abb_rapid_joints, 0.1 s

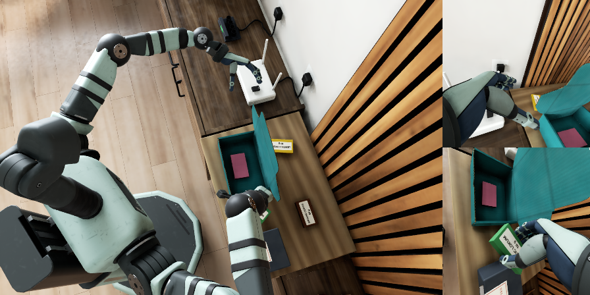R joints 147 50 49 131 67 -9 -28, 395 -236 149, -27 -14 -95, 94 19 -30, 47, tips 13 9 104, 18 68 105, 3 68 105, -10 68 102. L joints 110 26 30 60 -39 -39 14, 628 80 191, -32 -80 -50, -93 37 0, 81, tips 13 10 103, 18 -89 104, 3 -90 105, -11 -90 102. Torso joints 660. Base. Camera 215 -296 1135, 21 26 -94, 78 -63 0
T_ROB_R: MoveAbsJ [146.6,49.8,49.2,131.4,66.6,-9.3,-28.3], vmax, fine, tool0;
T_ROB_R: g_MoveTo 47.0;
T_ROB_R: Set_thumb [12.9,8.9,104.5];
T_ROB_R: Set_index [18.0,68.4,105.2];
T_ROB_R: Set_middle [3.1,68.4,105.2];
T_ROB_R: Set_ring [-10.4,68.4,102.2];
T_ROB_L: MoveAbsJ [109.9,25.8,29.6,60.2,-39.4,-38.6,13.5], vmax, fine, tool0;
T_ROB_L: g_MoveTo 80.6;
T_ROB_L: Set_thumb [12.6,10.3,103.3];
T_ROB_L: Set_index [17.6,-89.0,104.3];
T_ROB_L: Set_middle [3.4,-89.5,105.3];
T_ROB_L: Set_ring [-10.5,-90.1,102.1];
Set_torso [660.4];
Set_base [0.0,0.0,0.0];

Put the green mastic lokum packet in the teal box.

T_ROB_R: MoveAbsJ [141.1,38.4,53.0,129.6,67.1,-5.4,-10.9], vmax, fine, tool0;
T_ROB_R: g_MoveTo 32.0;
T_ROB_R: Set_thumb [12.7,27.2,101.7];
T_ROB_R: Set_index [17.8,58.1,104.2];
T_ROB_R: Set_middle [3.3,62.3,104.2];
T_ROB_R: Set_ring [-10.3,65.7,102.0];
T_ROB_L: Set_index [17.7,-89.0,104.3];
Set_base [-0.1,0.1,0.0];
